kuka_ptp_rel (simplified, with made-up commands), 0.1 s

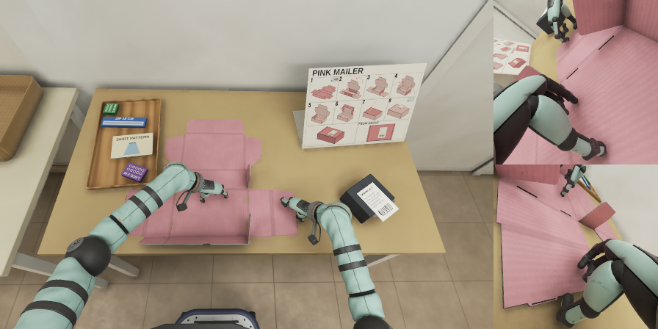R joints 19 35 -10 86 83 -68 -22, 502 -272 1, 10 10 -99, 70 70 14, 27, tips 11 12 91, 14 66 91, 5 36 63. L joints 59 15 -49 52 97 -65 -34, 546 -15 14, 1 -3 -100, -18 98 -3, 47, tips 15 4 103, 13 -74 107, 5 -36 62. Torso joints 281. Base. Camera 178 -86 897, 49 -4 -87, -1 -100 4

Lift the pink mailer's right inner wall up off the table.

R: PTP_REL {A1 0.03, A2 0.26, A3 0.02, A4 0.53, A5 0.08, A6 -0.32, A7 0.62}
R: GRIP(24.1)
R: SET_thumb({thumb_x 1.0, thumb_y 0.0, thumb_z 0.0})
L: PTP_REL {A1 -0.03, A2 0.04, A3 -0.01, A4 0.09, A5 -0.02, A6 0.01, A7 0.04}
L: GRIP(45.4)
L: SET_thumb({thumb_x 1.3, thumb_y 0.7, thumb_z -0.1})
